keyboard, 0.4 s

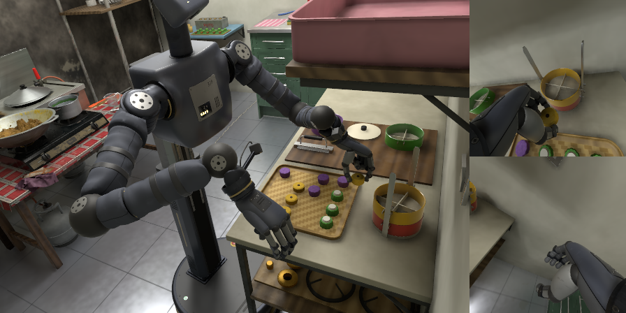R 7 588 541, 0 100 0, 80 0 -60, 47, tips 15 16 124, 21 78 125, 4 79 125, -12 79 122, -28 81 109. L 290 693 858, -5 96 -28, -100 -4 2, 21, tips 15 -21 124, 15 -72 125, 7 -43 69, -10 -41 61, -22 -40 55. Base. Camera 833, -8 55 83, 99 14 0

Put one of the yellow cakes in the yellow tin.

L> d74 r14 s49 x15
